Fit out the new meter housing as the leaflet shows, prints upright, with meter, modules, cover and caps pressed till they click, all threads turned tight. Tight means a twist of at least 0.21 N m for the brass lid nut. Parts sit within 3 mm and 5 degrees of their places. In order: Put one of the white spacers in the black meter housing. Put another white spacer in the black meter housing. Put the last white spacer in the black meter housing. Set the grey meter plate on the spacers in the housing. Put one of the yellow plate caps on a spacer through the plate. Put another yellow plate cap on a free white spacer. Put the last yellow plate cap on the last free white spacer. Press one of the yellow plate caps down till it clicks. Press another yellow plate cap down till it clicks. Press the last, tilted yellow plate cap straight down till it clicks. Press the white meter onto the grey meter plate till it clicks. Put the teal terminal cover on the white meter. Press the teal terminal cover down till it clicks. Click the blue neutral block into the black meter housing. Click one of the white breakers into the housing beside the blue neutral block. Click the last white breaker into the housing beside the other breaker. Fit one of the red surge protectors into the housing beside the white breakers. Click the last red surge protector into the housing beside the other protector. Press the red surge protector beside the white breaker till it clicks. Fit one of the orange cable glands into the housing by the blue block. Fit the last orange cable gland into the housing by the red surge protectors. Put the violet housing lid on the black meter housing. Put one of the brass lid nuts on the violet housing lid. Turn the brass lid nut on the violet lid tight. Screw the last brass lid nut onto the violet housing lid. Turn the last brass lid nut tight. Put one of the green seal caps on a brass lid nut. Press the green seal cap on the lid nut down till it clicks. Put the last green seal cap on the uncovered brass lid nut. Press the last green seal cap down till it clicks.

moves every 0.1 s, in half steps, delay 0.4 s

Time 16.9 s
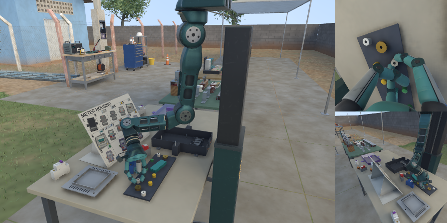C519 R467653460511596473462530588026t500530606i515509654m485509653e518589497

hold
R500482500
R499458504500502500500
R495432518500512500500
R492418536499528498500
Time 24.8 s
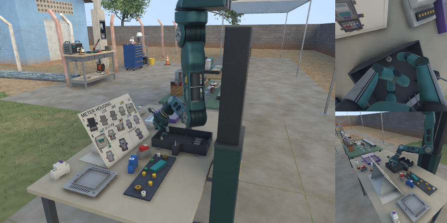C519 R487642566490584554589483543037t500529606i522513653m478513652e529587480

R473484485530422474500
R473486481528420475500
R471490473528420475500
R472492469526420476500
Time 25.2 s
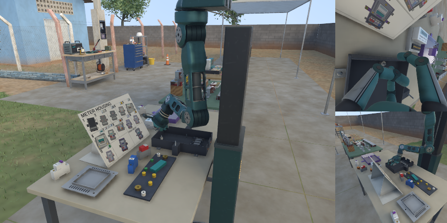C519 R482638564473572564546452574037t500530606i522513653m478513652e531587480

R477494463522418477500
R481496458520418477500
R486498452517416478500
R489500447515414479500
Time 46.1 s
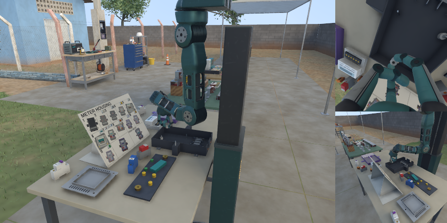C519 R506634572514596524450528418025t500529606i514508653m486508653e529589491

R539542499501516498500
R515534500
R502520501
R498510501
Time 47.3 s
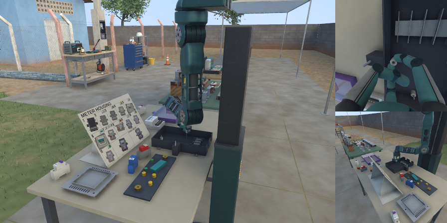C519 R531645574523596519426529439025t500529606i514508653m486508653e526589490

R499510498
R498510501
R498512501
R500512500
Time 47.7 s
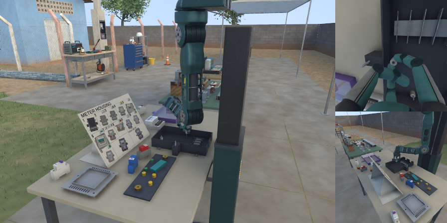C519 R531646573523596519426529439025t500530606i514508653m486508653e526589489

R500510500
R500510500
R500512500
R500512500
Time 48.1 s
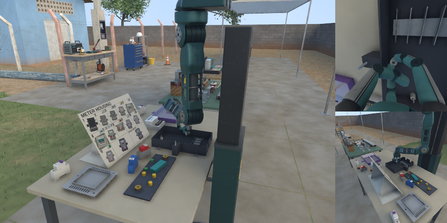C519 R531649573523596519426529439025t500529606i514508653m486508653e526589490

R500512500
R500512500
R500510500
R500508500
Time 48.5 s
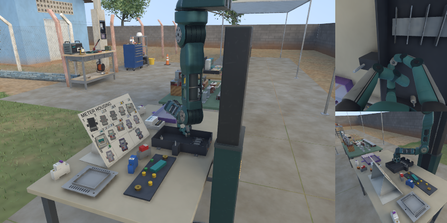C519 R531651573523596519426529439025t500530606i514508653m486508653e526589490

R500508500
hold
hold
hold
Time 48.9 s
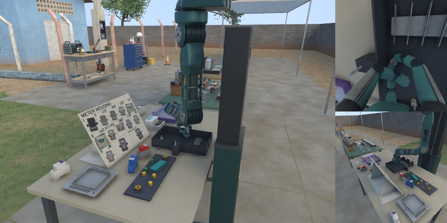C519 R531653573523596519426529439025t500529606i514508653m486508653e526589491

hold
Ri507504500m493504500
Ri513508500m487508500
Ri513508499m487508499
Ri510506500m490506500
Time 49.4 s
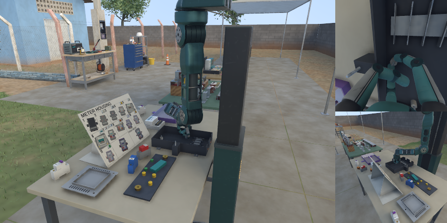C519 R530654573523596519426529439025t500529606i514508653m486508653e526589491

Ri502501500m498501500
Ri496498501m504498501
Ri491495501m509495501
Ri487492500m513492500
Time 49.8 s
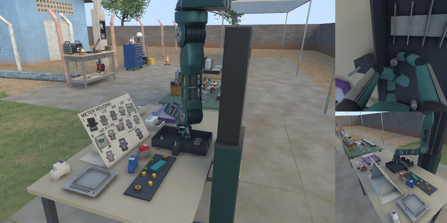C519 R531654573523596519426529439042t500530606i525514652m475514652e526589491

Ri487492499m513492499
Ri496497499m505497499
R500500500i505503499m495503499
Ri511506498m489506498
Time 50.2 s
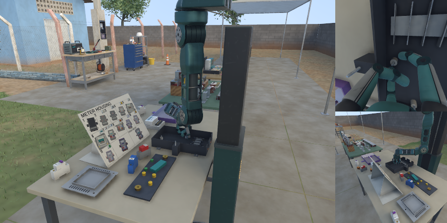C519 R530654573523596519426529439036t500529606i522512653m478512653e526589491

R500496500i512507497m488507497
R500478500i506504500m494504500
R500460500i500500501m500500501
R499470498
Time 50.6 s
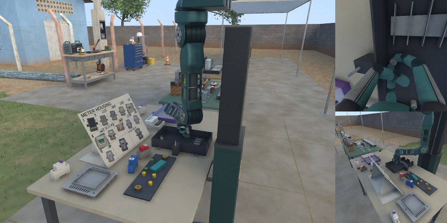C519 R531654573523596519426529439030t500530606i517510653m483510653e526589491

Ri496498501m503498501
Rm502499500
R500500500
R500484500
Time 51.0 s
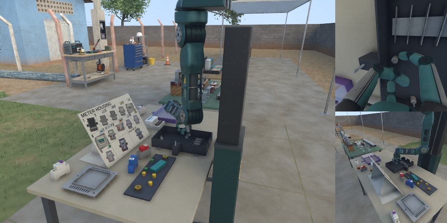C519 R531648573523596519426529439041t500529606i525514652m475514652e526589490

R501466502
R500470500
R502486499
hold
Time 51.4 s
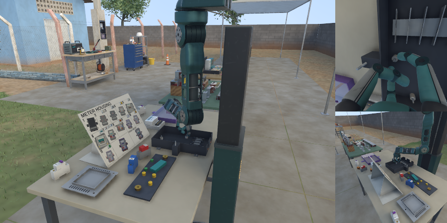C519 R531648573523596518426529439038t500530606i522513653m477513653e526589489

hold
R493482504t500496509i495497500m506497500
R483460507502500499500t500461541i499499500m502499500
R468436512504496501500t500448542i504502500m496502500
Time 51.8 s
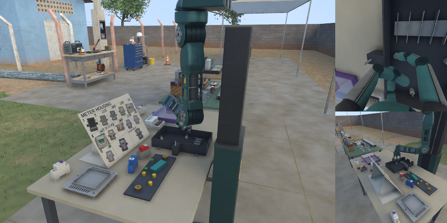C519 R531643573523596519426529439037t500529606i522513653m478513652e526589489

R451418512507494502500t500447532i511506500m489506500
R431406506508492506500t500460511i514508500m485508500
R416404500509490510500t500471504i516509500m484509500
R406410492509488518500t500476501i517510499m484509500
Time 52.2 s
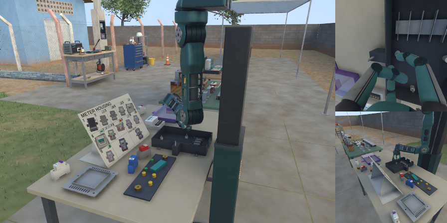C519 R528637574523595520426530439022t500512632i520511653m480511653e526589491

R398418486509488524500t500480500i517510499m483510499
R393428484509488531500t500482500i517510500m483510500
R386438482506486536500t500482500i517510500m483510500
R383446478506486540500t500482500i516509500m484509500
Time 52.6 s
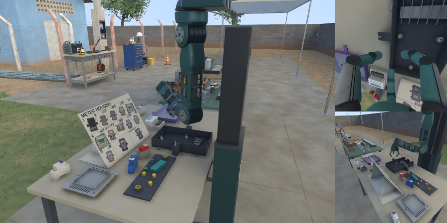C519 R512617575516595528429530437065t500459653i535520653m465520653e524589496

R383450478504486541500t500482500i516509500m484509500
R380452475502488543500t500485500i515509499m485509499
R379454473500488544500t500489500
R382454468498488544500t500494500m495503500
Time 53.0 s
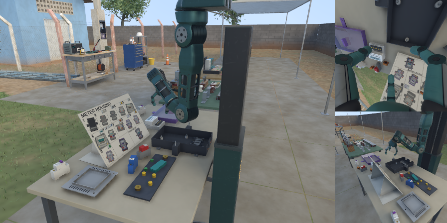C519 R488602571490594534430518431112t500436653i555532653m445532653e519589502

R383454464497490545500
R385452457492490544500
R388452454490490543500
R393452448485492542500
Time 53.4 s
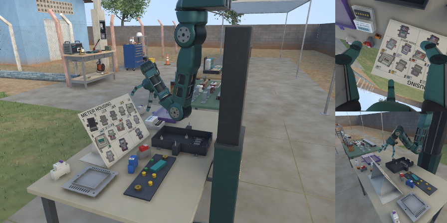C519 R461591565459585533434497425148t500417653i572542652m428542652e511588506

R393452442483492542500
R398454436478494540500
R400456431475494536500
R403456424470494534500
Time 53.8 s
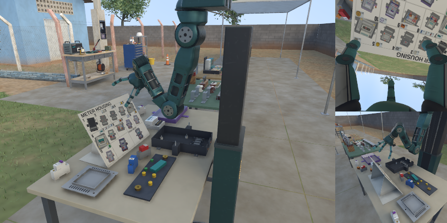C519 R436580554432569525444473422148t500415653i573542652m427542653e502586508

R407460419467496531500
R409464412464496527500
R414470407461498522500
R418482399456500515500
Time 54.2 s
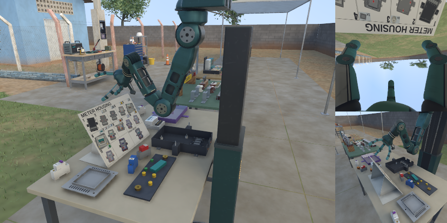C519 R413570539414550511459446427148t500415653i573542652m427542653e492583507

R423494394457500509500
R430510389458502500500
R440530388462504490500
R453552391469504480500
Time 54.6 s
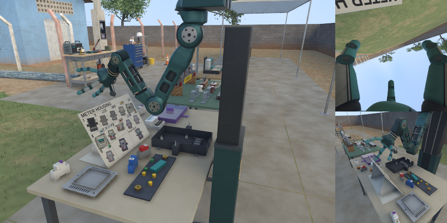C519 R394562519406535498471421446148t500415653i573542652m427542653e482579503

R468572397479504473500
R485590408491502469500
R501602420502500466500
R518610432512498463500
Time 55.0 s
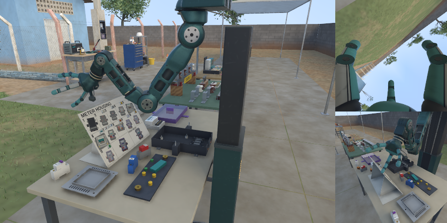C519 R380566495407536491468410472148t500415653i573542652m427542653e474574495

R530612445518496463500
R540614459523492464500
R551616468529488464500
R560614478533486465500
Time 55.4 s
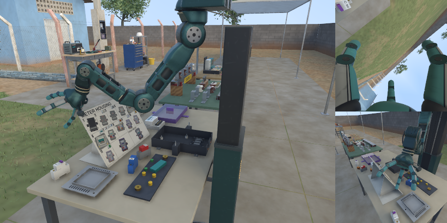C519 R378587475418557491446419476148t500415653i573542652m427542653e472572487

R569610486533484465500
R572604496536482466500
R570596502535482469500
R551574504523486479500
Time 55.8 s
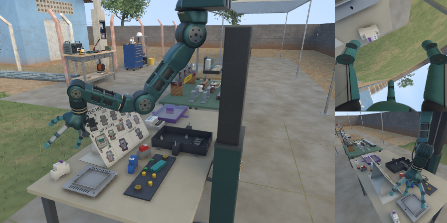C519 R388612467436577500430442458148t500415653i573542652m427542653e474571480

R530554504513492488500
R511534503
R502518501
R500508500
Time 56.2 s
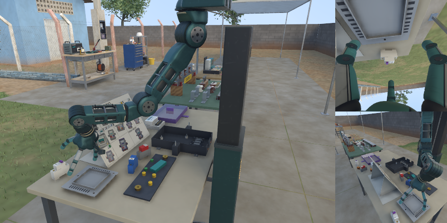C519 R403635467455588514427473438148t500415653i573542652m427542653e476571475

R500504500
hold
hold
hold
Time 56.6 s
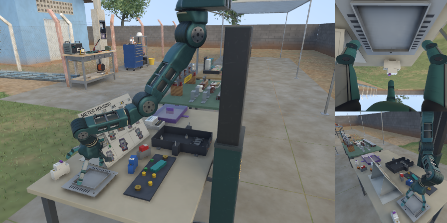C519 R406641467457589517427477435148t500415653i573542652m427542653e475571475

R500504500
R502508499499500498500
R502514499
R500518500
R500520500
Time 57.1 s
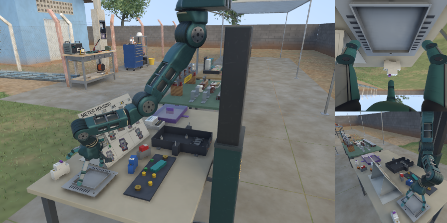C519 R406642467457589516427477435148t500415653i573542652m427542653e475571475

R500518500
R500514500
R500508500
hold
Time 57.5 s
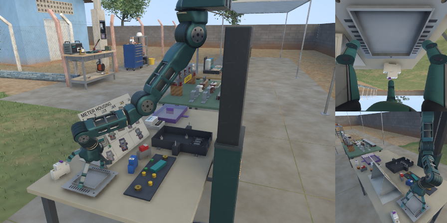C519 R406646467458589516427478435148t500415653i573542652m427542653e474569474

Rt500501500i500500501
hold
hold
Rt500506500i494497500m505497500
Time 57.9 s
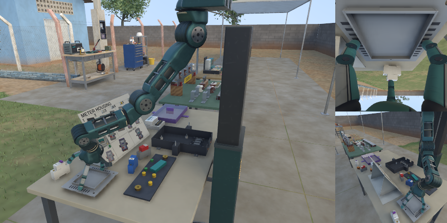C519 R406647467458589516427478435148t500415653i573542652m427542653e473568473

Rt500512500i490494500m510494500
Rt500513501
Rt500511500i491495500m508495499
Rt500501502i496497502m503498502
Rt500510503i483490504m514492503
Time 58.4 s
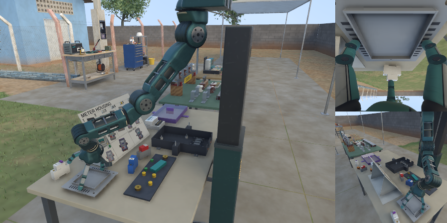C519 R406647467458590516427478435148t500417652i571541653m430540653e473568473

Rt500519504i470483504m525486503
Rt500523503i469482502m527485501
Rt500527501i466481499m522487497
Rt500529500m513492496
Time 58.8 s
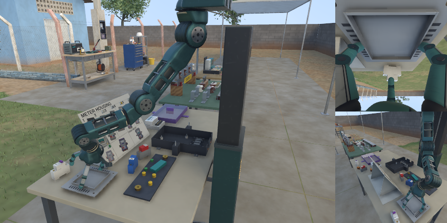C519 R406647467458589516427478435131t500424653i565538652m439535654e473568473

R499496502t500521501i475486500m498501499
R498480501t500515501i482489501m486508501
R491454492499496502500t500511501i486491501m481511501
R482428482495488504500t500508501i489493501m483510500
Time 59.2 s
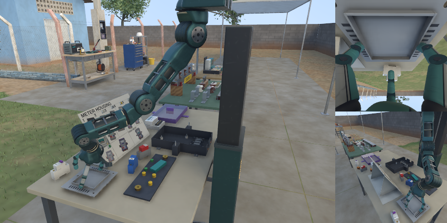C519 R406647467458590516427478435107t500425653i563536654m467519654e473568473

R471406471489478505500t500506501i491495501m487508499
R461394459484466509500t500505501i493495501m490506499
R457388454483458513500t500504501i494496501m493504499
R460384457486454517500i495497501m495503499
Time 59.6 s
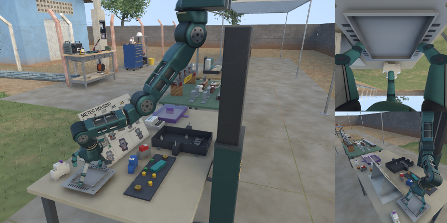C519 R405641466457589514429476434117t500425652i564537652m456526654e475571475

R465378467489452520500t500504501i496497501m496502500
R473376479492452521500t500508502i492495502m501499501
R484374501497456526500t500513502i485491502m509495501
R490374524502462529500t500521502i475485502m520489501
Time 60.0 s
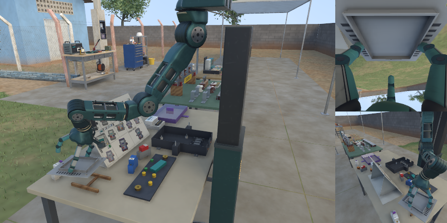C519 R396617456450586492451463421127t500424652i564537652m444532653e476571475

R496384551505472530500t500527501i465479500m527484498
R502398579507484529500i466480500m520488498
R509420600508498527500t500519502i474484502m504498500
R514440613507510525500t500514502i481488503m489506502
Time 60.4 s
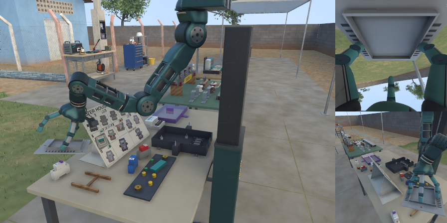C519 R391590453442576470487455412124t500425653i564537652m447531654e474571478

R519458620504520522500t500510502i485491503m483510502
R524468624501526518500t500508501i489493502m484509500
R529478625500530515500t500507501i492494501m487507499
R535488625500534513500t500506501i494495501m490506499
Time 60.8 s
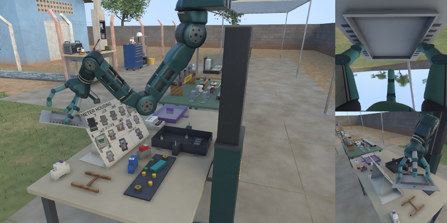C519 R391569471431565468504459409108t500426653i564537652m466520653e476574486

R541494624499536511500t500505501i495496501m493504499
R546498620499538511500t500504501i495496501m495503499
R552500618498540509500t500505501i493495502m498501500
R559504614497540509500t500510501i488492502m505497500
